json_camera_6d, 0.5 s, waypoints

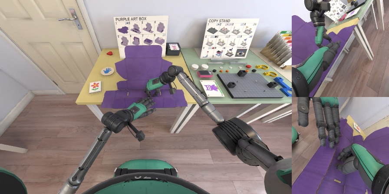R 41 -13 640, 2 52 85, -100 -2 3, 13, tips 15 32 124, 21 60 125, 4 62 125, -12 62 122, -27 64 110. L -16 108 542, 12 47 87, -58 75 -32, 30, tips 55 -104 74, 27 -144 97, 4 -154 101, -17 -147 95, -39 -121 88. Base. Head 0 45. Camera 1278, 0 -61 -79
{"right": {"position": [0.041, -0.013, 0.640], "rotation": [-0.032, 0.854, -0.520, -0.999, -0.019, 0.029], "gripper": 0.013, "thumb": [0.015, 0.032, 0.124], "index": [0.021, 0.060, 0.125], "middle": [0.004, 0.062, 0.125], "ring": [-0.012, 0.062, 0.122], "little": [-0.027, 0.064, 0.110]}, "left": {"position": [-0.016, 0.108, 0.542], "rotation": [0.804, 0.469, -0.367, -0.582, 0.745, -0.324], "gripper": 0.030, "thumb": [0.055, -0.104, 0.074], "index": [0.027, -0.144, 0.097], "middle": [0.004, -0.154, 0.101], "ring": [-0.017, -0.147, 0.095], "little": [-0.039, -0.121, 0.088]}, "base": [0.000, 0.000, 0.000], "head": [0.001, 0.785]}

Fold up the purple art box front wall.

{"right": {"position": [0.042, -0.004, 0.651], "rotation": [-0.032, 0.852, -0.523, -0.999, -0.010, 0.045], "gripper": 0.024, "thumb": [0.014, 0.032, 0.124], "index": [0.022, 0.082, 0.128], "middle": [0.004, 0.062, 0.125], "ring": [-0.012, 0.062, 0.122], "little": [-0.027, 0.064, 0.110]}, "left": {"position": [-0.027, 0.144, 0.516], "rotation": [0.776, 0.494, -0.392, -0.606, 0.755, -0.251], "gripper": 0.030, "thumb": [0.055, -0.104, 0.074], "index": [0.027, -0.143, 0.097], "middle": [0.005, -0.154, 0.102], "ring": [-0.018, -0.141, 0.102], "little": [-0.040, -0.122, 0.085]}, "base": [0.000, 0.000, 0.000], "head": [0.002, 0.785]}
